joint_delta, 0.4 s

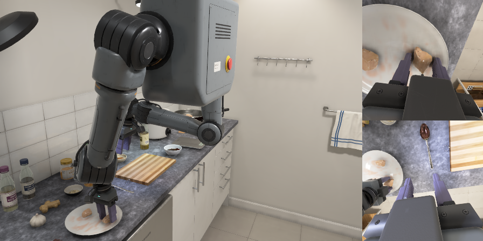R joints -9 3 -8 116 4 -95 4, 413 -210 234, 20 1 -98, 2 -100 0, 44. L joints 18 0 -46 56 -45 -64 -8, 352 -14 25, -9 -4 -100, -99 7 8, 46. Torso joints 772. Base. Camera -319 744 708, 41 -87 -28, -90 -43 1

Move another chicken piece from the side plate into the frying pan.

L500500500500500500500496 B500500500
